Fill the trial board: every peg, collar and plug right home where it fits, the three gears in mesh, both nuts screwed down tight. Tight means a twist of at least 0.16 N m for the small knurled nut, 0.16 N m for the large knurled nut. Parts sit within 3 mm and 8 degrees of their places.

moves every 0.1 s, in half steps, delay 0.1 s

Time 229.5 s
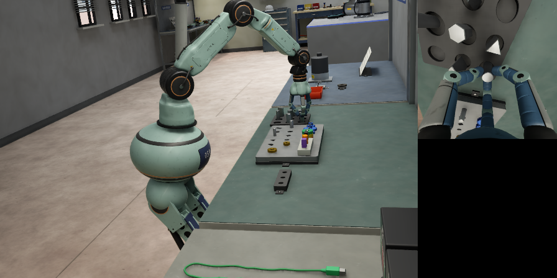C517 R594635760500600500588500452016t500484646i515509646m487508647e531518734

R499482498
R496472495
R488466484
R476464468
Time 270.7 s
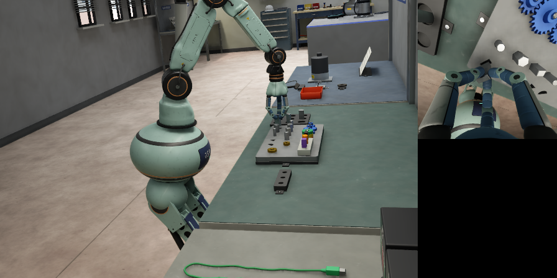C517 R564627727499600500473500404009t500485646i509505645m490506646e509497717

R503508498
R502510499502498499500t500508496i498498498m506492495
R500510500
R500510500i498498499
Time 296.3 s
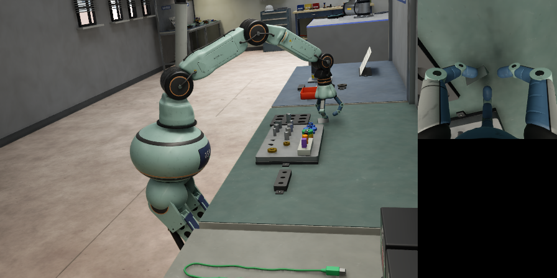C517 R623643756508600500546496411038t500473633i524514633m477513633e545539735

R500518500
R499516498
R500516500
R500510500
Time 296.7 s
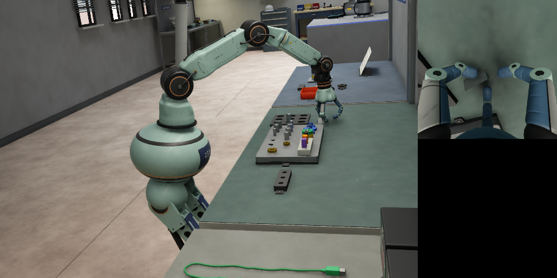C517 R623646756509600500546496411038t500473633i524514633m477514633e545540735

R500504500
hold
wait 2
R500502500
hold
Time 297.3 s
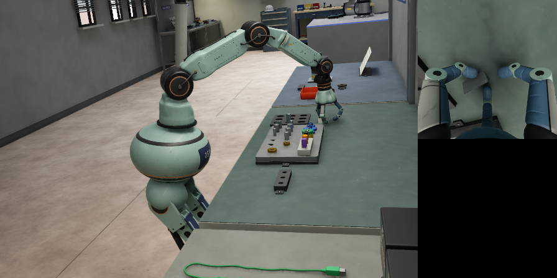C517 R623647756509600500546496411038t500473633i524514633m477514633e545540735

R500504500
hold
hold
Rt500506500i496498500m504498500
R500502500
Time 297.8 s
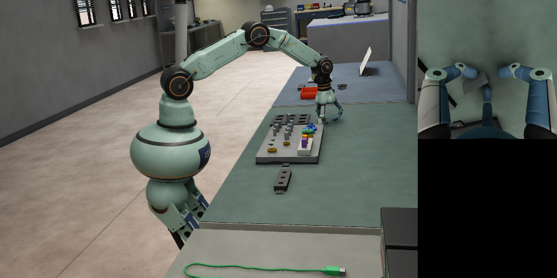C517 R623647756509600500546496411037t500474633i523513633m477513632e545541735

Ri496498500m504498500
R500502500t500503500i496497500m504498500
Ri496497500m504498500
R500504500t500498500i499499500m501499500
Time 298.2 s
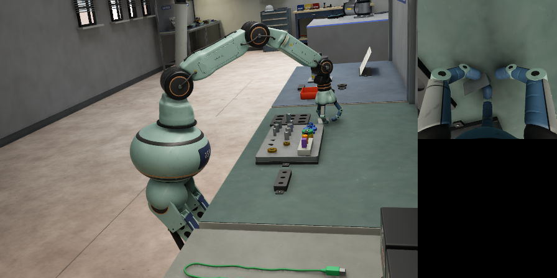C517 R623647756509600500546496411027t500479633i518510633m481511633e545541735

Rt500501498i496498497m505497497
R501502502t500505496i493496494m508494494
Rt500507496i491495494m510494494
R500502500i494497496m508493494
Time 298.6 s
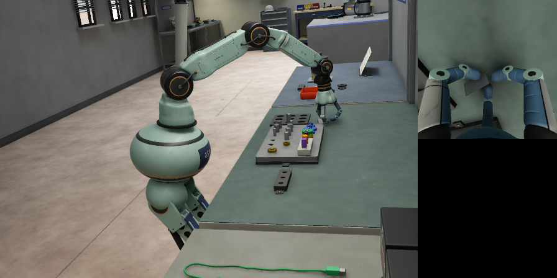C517 R623647756509600500546496411018t500480631i511506627m486512630e546541735

Rt500505498i498499500m505493497
Rt500502501i503502503m499495501
Rm498495502
hold
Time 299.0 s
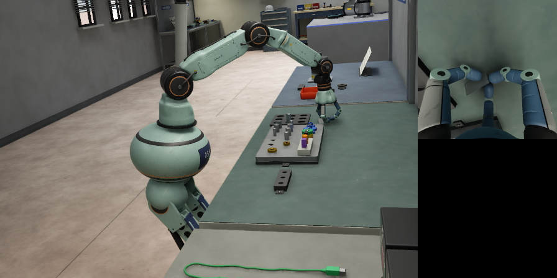C517 R623647756509600500546496411019t500480631i513507630m486511631e545541735

R500506500
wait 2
Rt500501499m500497499
Rt500501500m501499500
Rt500499500i501501500m500501500
Rt500496500i503502500m498502500
Rt500494500i505503500m496502500
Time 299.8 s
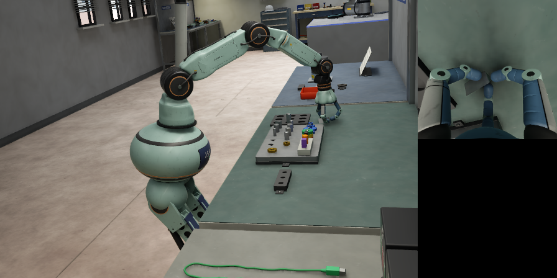C517 R623648756509600500546496411023t500478631i515509630m484512631e546541735

hold
Rt500498501i504502501m497501501
Rt500499501
hold
R500504500m499500500
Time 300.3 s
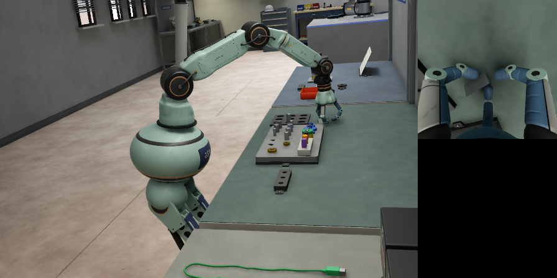C517 R623648756509600500546496411031t500475631i519511631m481513631e546541735

R500508500
R500508500
R500508500
hold
R502510499
Rt500499502
Rm499500501
hold
Rm498500502
Rt500504503i498499502m501497503
Rt500504502m501497502
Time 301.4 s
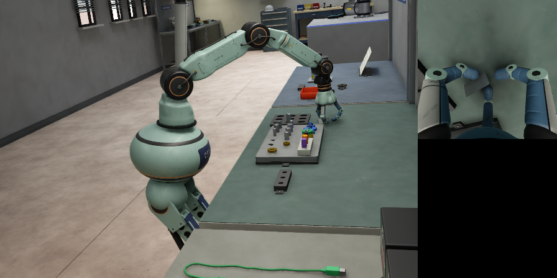C517 R623648756509600500546496411031t500475631i519511631m481513631e546541735

R500510500t500504501i497498501m502497501
R500510500t500500501m499500501
Rt500502499i496498497m503497498
Rt500505497i492496494m508494495
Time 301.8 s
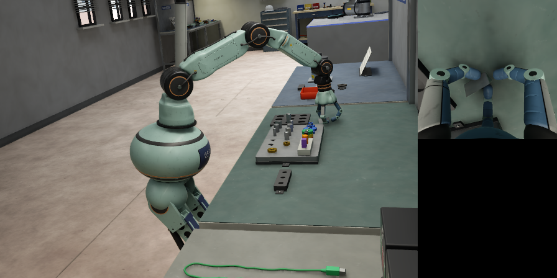C517 R623648756509600500546496411025t500479631i516509632m482512631e546541735

Rt500508496i490494492m511492493
Rt500507497i492495495
Rt500508497i495497498m511490494
Rm510490494
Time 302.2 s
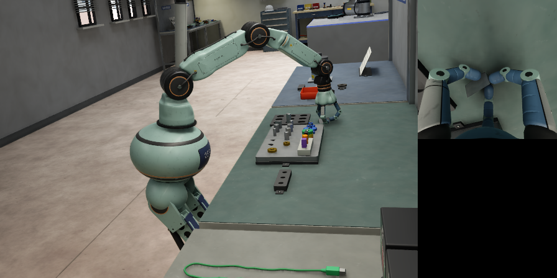C517 R623648756509600500546496411019t500479631i510506628m484513630e546541735

Rt500505499i499500500m504492498
Rt500503500i502502502m499494501
hold
hold
R500508500
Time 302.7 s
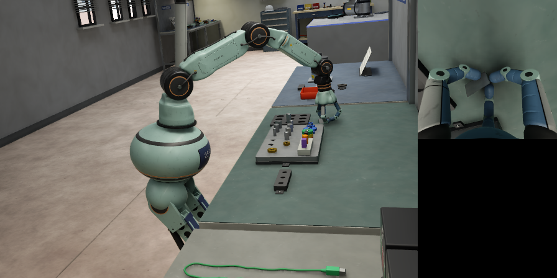C517 R623647756509600500546496411020t500479632i512507630m486512630e546541735

R500506500
R500504500t500503499i501500500m498494501
R500502500
R500498500
R500496500
R500494500t500505499i499499500m502495499
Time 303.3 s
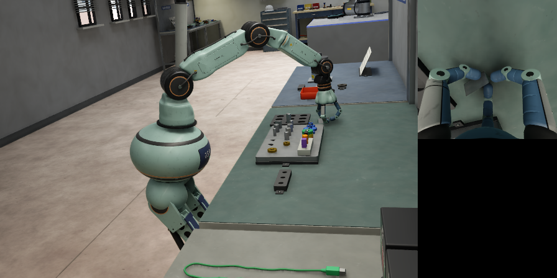C517 R623647756509600500546496411020t500479632i513507630m483510632e545541735

R500492500
R500492500i498499500m503497498
R500494500i498499500m503498499
Rt500502500i499500500m504500499
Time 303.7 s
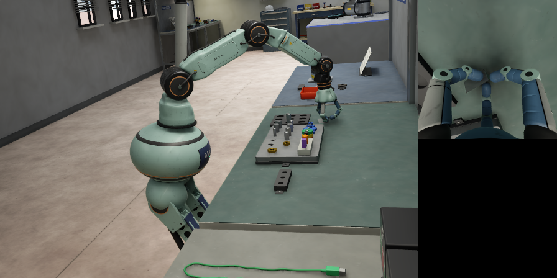C517 R623645756509600500546496411013t500484631i511506630m486506630e545539735

Rt500498501i505503502m498503502
hold
Ri504502502
Rt500499501m499501501
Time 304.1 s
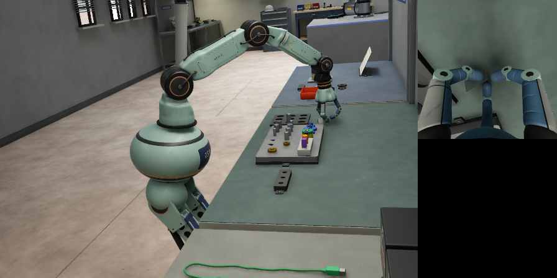C517 R623645756509600500546496411020t500482632i515509632m484509632e545539735

hold
R500500500
R500498500
R500494500
R498486501
R497478502500504503500
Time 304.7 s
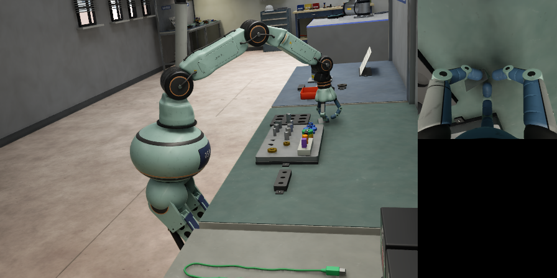C517 R623643756509600500546496411020t500482633i515509632m484509633e545538735

R494468505500510507500
R493464508502514509500
R492468509502514509500
R490476507500514510500
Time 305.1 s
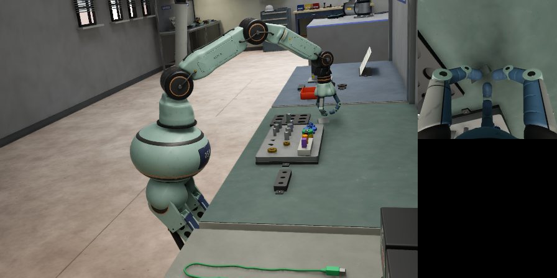C517 R621637758504600500539498408020t500482633i515509632m484509633e544537735

R494486505500510507500
R497494502
hold
hold
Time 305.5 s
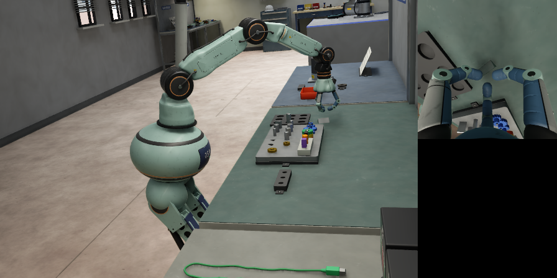C517 R620634759500600500534500406020t500482633i515509632m484509633e544537735

hold
Rt500499501i501501501m499501501
Rt500490508i509505508m491505508
Rt500472515i528516516m472516516
Rt500452514i545526514m455526514
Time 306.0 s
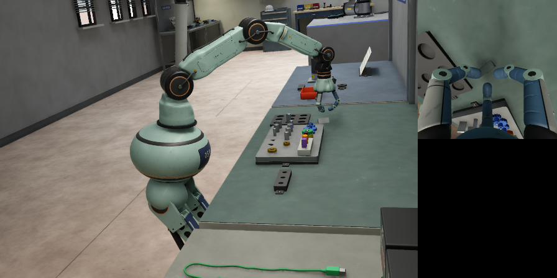C517 R620634758500600500534500406059t500463645i533519645m467519646e544537735

Rt500451506i544525506m456525506
Rt500466499i527516499m473516499
Rt500483497i514508497m486508497
Rm495503498
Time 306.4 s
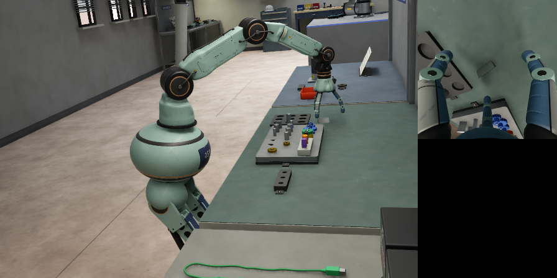C517 R620634758500600500534500406142t500420647i569540647m431540648e544537735

hold
Rt500507500i494496499m506497499
Rt500514500i490494500m510495500
R500500500500502500500i491495499m509495499
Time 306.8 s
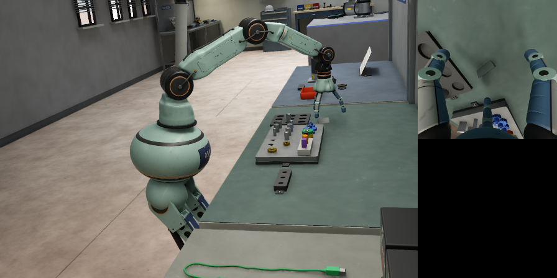C517 R620634758500600500533500406127t500429647i562536647m438536647e544537735

R498500501500504500500t500508499i491495499m508495499
R498500501500504500500t500505499i491495499m509495499
R498500501500506500500t500504500i490494500m510494500
R498500501500508500500t500505500i489494500m510494500
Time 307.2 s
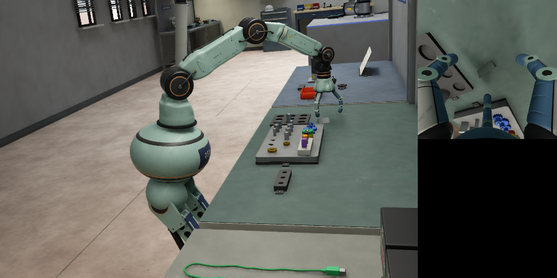C517 R620634759500600500530500405108t500436647i553530646m447531646e544537735

R497500502500510500500t500507500i489494500m511494500
R497500502498510501500t500508500i489494500m510494500
R497500502498508501500t500508500i495497500m504497500
R498500501500508500500t500508500i496497500m504497500
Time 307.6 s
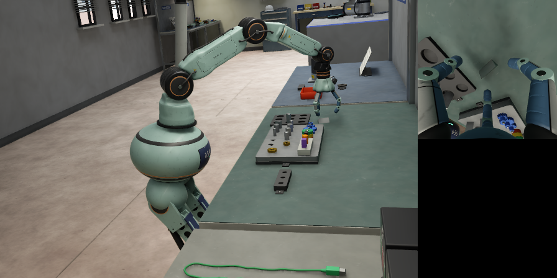C517 R619634759500600500523500403084t500446647i541524646m458524647e543537736

R498500501500508500500t500509500i497498500m504498500
R497500502500510500500t500509500
R497500502500510500500t500501500i494497500m505497500
R498500501500508500500t500501500i499500500m501499500
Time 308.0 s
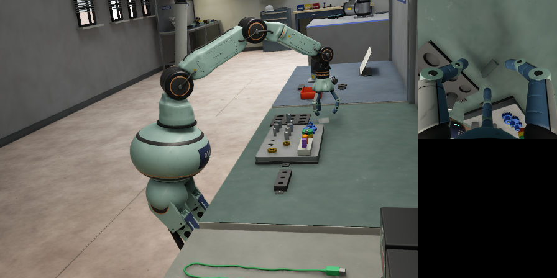C517 R618634760500600500516500401072t500453647i537521646m463522647e543536736

R498500501500508500500t500505499i495497499m505497499
R497500502500510500500t500503500i502501500m499501500
R497500502500510500500
R497500502500508500500
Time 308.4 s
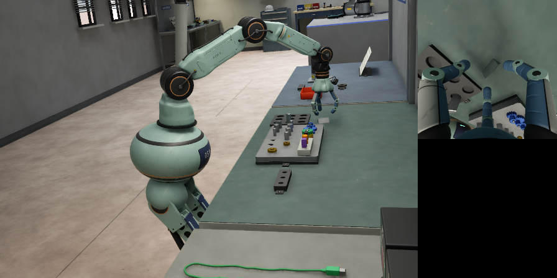C517 R618634760500600500510500400070t500456646i537521646m463521646e543536736

R497500502500508500500
R497500502500508500500
R498500501500510500500
R498502501500510500500
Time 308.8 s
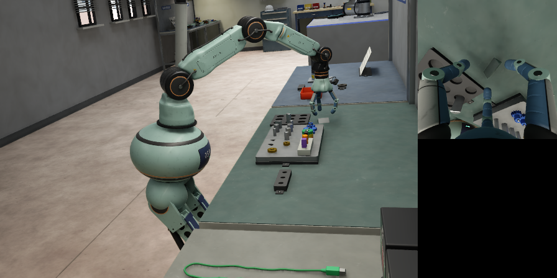C517 R617634761500600500502500400072t500456647i538522646m462522647e543535736

R498506501500508500500
R498510501
R498512501500502500500
R498512501500502500500
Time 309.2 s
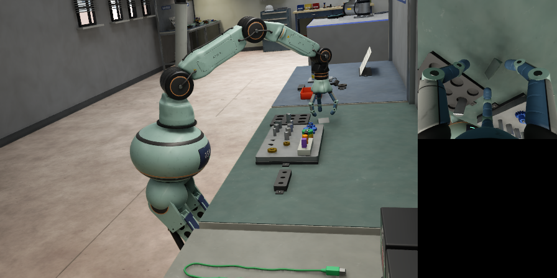C517 R617636761500600500499500400072t500456647i538522646m462522647e543536736

R500508500
R500504500
hold
hold
hold
